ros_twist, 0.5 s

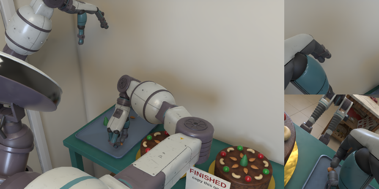R 638 118 882, -5 0 -100, -100 -3 5, 0, tips 24 42 133, 27 72 135, 9 54 82. L 790 345 1289, 22 -1 -98, -97 12 -22, 119, tips 22 14 152, 30 -130 154, 6 -130 154. Camera -131 -520 1726, 71 48 -52, 55 -84 -2

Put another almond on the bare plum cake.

right_twist: {linear: {x: 0.048, y: -0.092, z: 0.106}, angular: {x: -0.01, y: 0.01, z: -0.69}}
right_gripper: {position: 0.000}
right_thumb: {thumb_x: 0.000, thumb_y: 0.000, thumb_z: 0.000}
right_index: {index_x: 0.000, index_y: 0.000, index_z: 0.000}
right_middle: {middle_x: 0.000, middle_y: 0.002, middle_z: -0.001}
left_twist: {linear: {x: 0.000, y: 0.000, z: 0.000}, angular: {x: 0.00, y: 0.00, z: 0.00}}
left_gripper: {position: 0.119}
left_thumb: {thumb_x: 0.000, thumb_y: 0.000, thumb_z: 0.000}
left_index: {index_x: 0.000, index_y: 0.000, index_z: 0.000}
left_middle: {middle_x: 0.000, middle_y: 0.000, middle_z: 0.000}
